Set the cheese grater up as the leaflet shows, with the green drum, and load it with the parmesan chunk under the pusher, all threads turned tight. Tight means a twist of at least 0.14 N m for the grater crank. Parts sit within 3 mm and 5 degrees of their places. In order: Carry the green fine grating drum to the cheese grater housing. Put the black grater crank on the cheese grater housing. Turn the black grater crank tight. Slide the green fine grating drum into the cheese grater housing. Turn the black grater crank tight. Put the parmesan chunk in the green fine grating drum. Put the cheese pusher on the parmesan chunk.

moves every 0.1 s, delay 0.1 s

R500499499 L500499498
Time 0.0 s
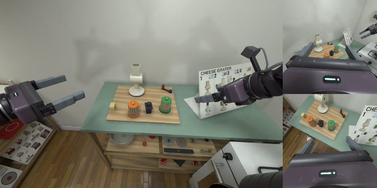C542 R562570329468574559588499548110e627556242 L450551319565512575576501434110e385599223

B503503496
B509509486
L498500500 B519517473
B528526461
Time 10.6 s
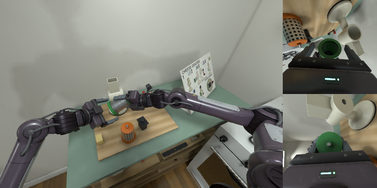C542 R470605353410535525539591516064e601578302 L464610347555547569447455572102e405614236

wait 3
L500499498500500500460
L500499498500500500460
L500499499500500500460
hold
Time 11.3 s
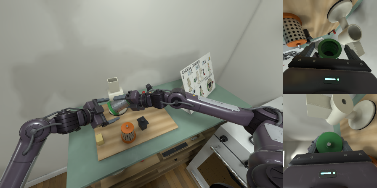C542 R471605353410535525539591516064e602578302 L465610347555547569447455572102e405614237

L500499499501500500460
L500499498501500500460
L500499498500500500490
L500499498500500500490
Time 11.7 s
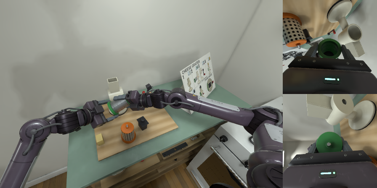C542 R470605353409535525539591516064e602578302 L465610347554547570447455572078e405614237

L500500499500500500490
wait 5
R500499499500501500526
hold
hold
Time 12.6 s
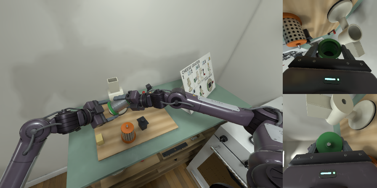C542 R471605353410535525539591516064e602578302 L465610347555547569447455572078e405614237

hold
hold
R500499498500500500500
hold
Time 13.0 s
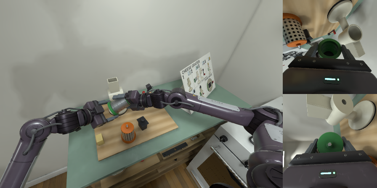C542 R471605353410535525539591516086e602578302 L465611347554547569447455572078e406614237

hold
R506497497 L494500499
R516493494 L486504501
R529496499503500496500 L475508501501500501500
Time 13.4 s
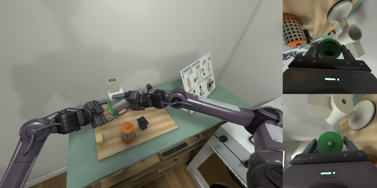C542 R471604352410535525539591516090e603577301 L464611347554547569447455572078e405614237

R540504511508499490500 L466512501
R544514525512498484500 L459512493501500505500e488495486
R542523536515498480500 L456507481502499512500
R540527541517497477500 L454503483502498517500
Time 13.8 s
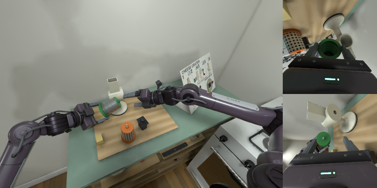C542 R487606358415544528551582526090e610571296 L450615347553549570449452572078e400612232

R540528542518497476500 L452500498503498520500
R541527543518498477500 L455498517503498519500
R541528544517498477500 L462498533502498516500
R541526543517498477500 L471498539502499513500
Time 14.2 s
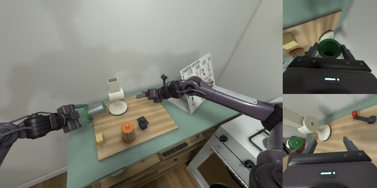C542 R505618377432562539573551546090e609569299 L430616347536558573463437568078e393606229

R539524540516498479500e492499509 L478497537502499510500
R533520532514499482500 L488497528501499507500
R525513524511500486500 L503497517501499504500
R517508516508500490500 L510498509
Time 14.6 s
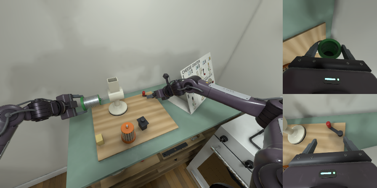C542 R522629394451569553581514556090e606569301 L420616362525562574473431567078e393601241

R510505510505499494500 L510498504
R505503505503500497500 L507499502
hold
R500499499
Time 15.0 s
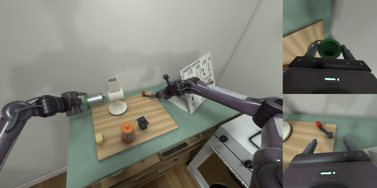C542 R527632400458569559582500558090e605569302 L423615365524562575473430566078e394601244

R500498498500500500500
hold
hold
L500499498
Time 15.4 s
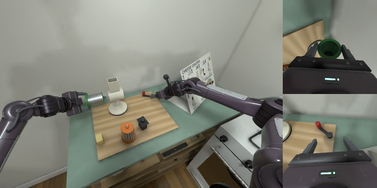C542 R527632400459569559582500557090e605569302 L423615366524562575473430566078e394601245

R497504503500500500460 L506499500
R491513510 L515498504
R487519514 L519498507500499500500
R487521516 L517499506
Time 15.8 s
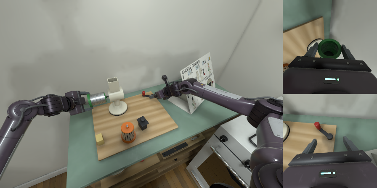C542 R525636403458570559582500558090e602571304 L428615367524562575473430566078e396602246

R490517513 L514499504
R493510508 L516498504
R496504503 L520499505
L523499507
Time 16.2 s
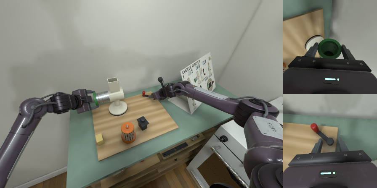C542 R521643409459570559582500558050e595575309 L435615370523562575473430566078e399602250

R500500499 L521499507
L516499505
L509499501
L503499499
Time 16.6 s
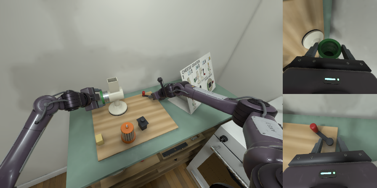C542 R521643409458570559582500557050e594575309 L443615373523562575473430566078e402602254

hold
hold
hold
R500499499501500500460 L503499499
R500499499501500499460 L507499501
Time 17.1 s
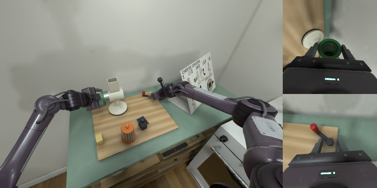C542 R521643409458569559582500557050e594575309 L443615373523562575473430566078e403603254

R500499498500500499460 L510499502
L510499502
L509499502
L507499501
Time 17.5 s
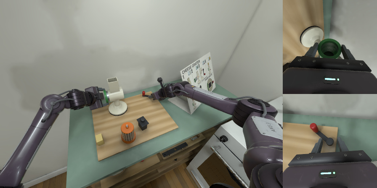C542 R521643409459570559582499557050e594575309 L448615375523562575473430566078e405603256

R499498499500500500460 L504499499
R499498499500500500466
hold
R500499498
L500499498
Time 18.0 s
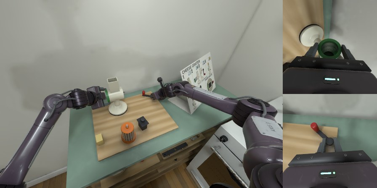C542 R521643409459570559582500557025e594575309 L449615375523562575473430566078e406602257

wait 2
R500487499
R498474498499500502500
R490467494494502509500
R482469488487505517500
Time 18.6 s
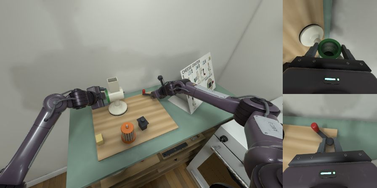C542 R521638409458570558582501557026e595573308 L449615375523562575473430566078e406602257

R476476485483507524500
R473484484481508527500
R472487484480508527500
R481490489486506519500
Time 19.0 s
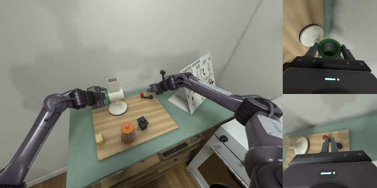C542 R511628403441565547580540544000e595574308 L449615375523562575473430566078e406603257

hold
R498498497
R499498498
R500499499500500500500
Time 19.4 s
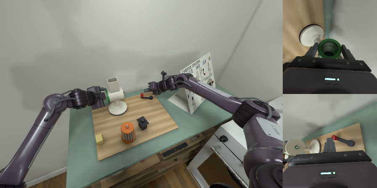C542 R506626401433560543574558534000e595576308 L449615375523562575473430566078e406602257

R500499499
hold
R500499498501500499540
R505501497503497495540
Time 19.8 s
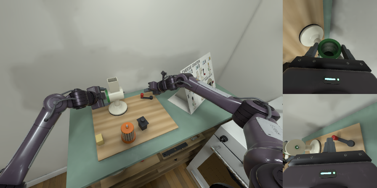C542 R506626401433560543574558534000e595576308 L449615375523562575473430566078e406602257

R512503495505494489540
R518504494508492483540
R523507493510490478540
R524506493511489477528
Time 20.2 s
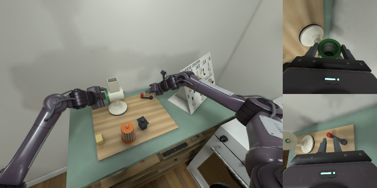C542 R513628399441569543580539546029e596573308 L449615375523562575473430566078e406603257

R522505493511489479500
R518504495509492483500
R513503496506494487500
R509501497504496491500
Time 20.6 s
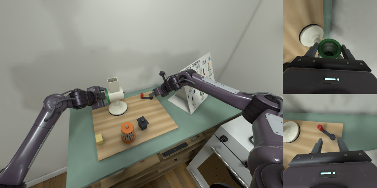C542 R521630397456577546579508561050e599569307 L449615375523562575473430566078e406603257

R506501497502498494500
R502500497501499497500
R499499498
hold
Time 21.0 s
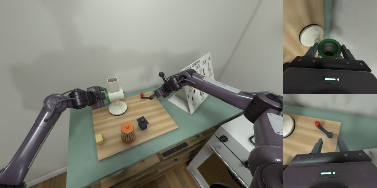C542 R524631397461579547577500564050e600568307 L449615375523562575473430566078e406603257

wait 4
R499498498
hold
hold
hold
R495509504501499500500
R489519510501499501500
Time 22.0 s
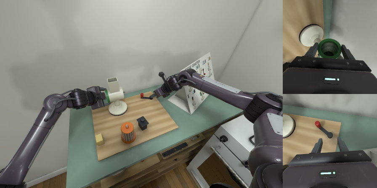C542 R524631397461579547577500564050e600568307 L449615375523562575473430566078e406603257

R487524512
R488521512
R492515508501500500500
R495509504
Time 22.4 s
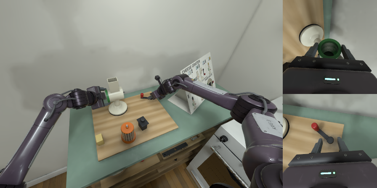C542 R518641403459578547576501564050e593572310 L449615375523562575473430566078e406602257

R498504501
R499500499
hold
hold
R500498499500500500460
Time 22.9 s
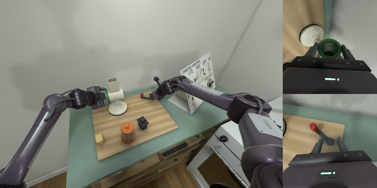C542 R518643404459578548576500564050e591574311 L449615375523562575473430566078e406603257

R500499499500500500460
R499499498500500500460
hold
R499498498500500500460
